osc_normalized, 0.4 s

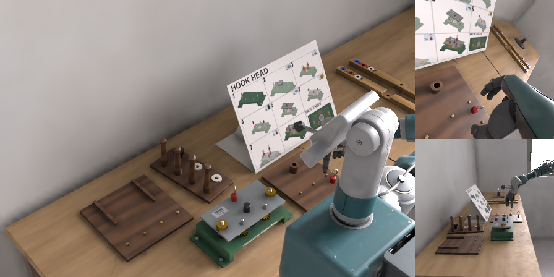R 397 -447 112, 0 0 -100, 41 -91 0, 57, tips 15 11 124, 24 83 126, 6 82 125, -10 40 66, -22 39 59. Base. Camera -320 701 1300, 56 -51 -65, -66 -75 2

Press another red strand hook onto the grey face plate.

[-0.044, -0.162, -0.129, -0.003, -0.004, 0.022, -0.19, 0.000, 0.000, 0.000, 0.000, 0.000, 0.000, 0.000, 0.000, 0.000, 0.000, 0.000, 0.000, 0.000, 0.000, 0.000, 0.000, 0.000, 0.000]
